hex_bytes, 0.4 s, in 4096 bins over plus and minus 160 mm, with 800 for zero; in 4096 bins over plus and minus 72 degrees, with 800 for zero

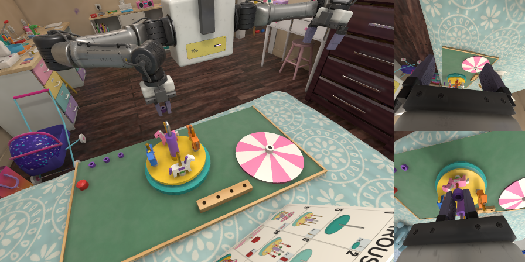R -145 341 483, 0 100 0, 93 0 37, 20. L 440 252 712, -22 97 -9, 40 0 -92, 94. Base. Camera 542, -6 68 73, 100 9 0

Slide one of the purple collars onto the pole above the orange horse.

41F96D810800800800E91800800800800800800000800800800
